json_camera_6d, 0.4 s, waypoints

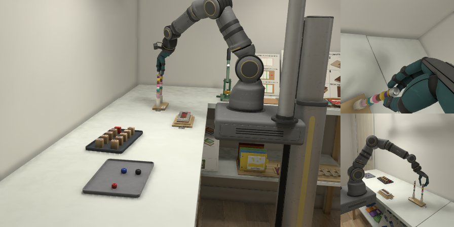R -42 -202 1753, -2 98 20, -34 -20 92, 14, tips 12 26 105, 21 52 106, 5 53 105. Base. Camera 1174, 3 -97 -23
{"arm": {"position": [-0.042, -0.202, 1.753], "rotation": [-0.939, 0.051, -0.339, -0.342, -0.199, 0.918], "gripper": 0.014, "thumb": [0.012, 0.026, 0.105], "index": [0.021, 0.052, 0.106], "middle": [0.005, 0.053, 0.105]}, "base": [0.000, 0.000, 0.000]}

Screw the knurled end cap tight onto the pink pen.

{"arm": {"position": [-0.042, -0.207, 1.754], "rotation": [-0.289, 0.212, -0.934, -0.957, -0.092, 0.275], "gripper": 0.018, "thumb": [0.012, 0.024, 0.105], "index": [0.020, 0.055, 0.106], "middle": [0.005, 0.054, 0.105]}, "base": [0.000, 0.000, 0.000]}
